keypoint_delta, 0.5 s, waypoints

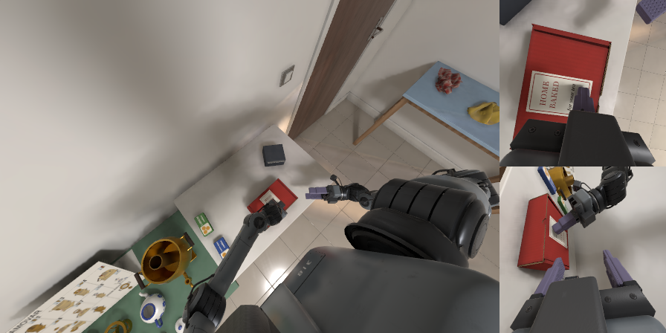R 288 790 179, -99 11 1, -11 -99 8, 75. L 150 873 130, 31 91 29, 68 0 -73, 0. Base. Head -43 68. Camera 965, 0 93 38, 100 0 0

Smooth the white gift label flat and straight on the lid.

R501500499 L495479492528499471473500529 B500500500
